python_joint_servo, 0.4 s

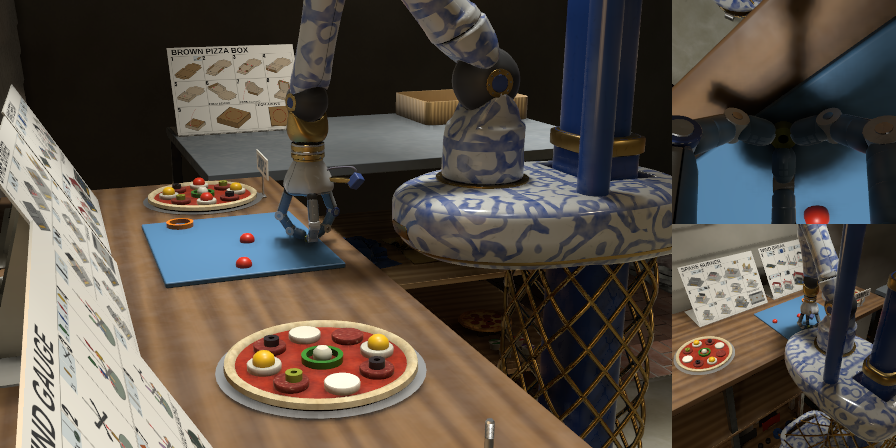R joints 2 33 -25 138 49 18 -93, 336 -128 14, 0 0 -100, 92 39 0, 14, tips 0 -16 132, 13 7 132, -12 7 132. Torso joints 521. Base. Camera 743 1281 459, -30 -91 -27, -95 31 -1
arm.servo_j([0.032, 0.577, -0.437, 2.403, 0.855, 0.310, -1.632])
arm.gripper.move(0.014)
arm.move_thumb(0.000, -0.016, 0.132)
arm.move_index(0.013, 0.007, 0.132)
arm.move_middle(-0.012, 0.007, 0.132)
torso.move(0.521)
base.move(0.000, 0.000, 0.000)

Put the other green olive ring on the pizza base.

arm.servo_j([-0.093, 0.496, -0.579, 2.410, 0.728, 0.401, -1.512])
arm.gripper.move(0.000)
arm.move_thumb(0.000, -0.012, 0.129)
arm.move_index(0.006, 0.004, 0.128)
arm.move_middle(-0.007, 0.004, 0.128)
